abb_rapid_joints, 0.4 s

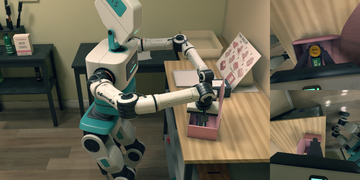R joints 106 47 -99 75 -58 84 -64, 540 -222 200, -1 42 -91, -100 -3 0, 0. L joints 97 13 -110 72 -77 74 -33, 535 67 36, 0 0 -100, 100 3 0, 52. Torso joints 338. Base. Camera 563 -1318 1031, -25 82 -52, 96 28 -3
T_ROB_R: MoveAbsJ [105.8,46.6,-98.7,74.7,-57.9,84.4,-63.9], vmax, fine, tool0;
T_ROB_R: g_MoveTo 0.0;
T_ROB_L: MoveAbsJ [96.7,13.5,-110.4,71.7,-77.3,74.3,-33.0], vmax, fine, tool0;
T_ROB_L: g_MoveTo 52.2;
Set_torso [338.4];
Set_base [0.0,0.0,0.0];

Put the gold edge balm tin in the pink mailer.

T_ROB_L: MoveAbsJ [96.5,13.5,-110.4,71.7,-77.4,74.3,-33.1], vmax, fine, tool0;
T_ROB_L: g_MoveTo 69.2;
Set_base [0.0,-0.1,0.0];
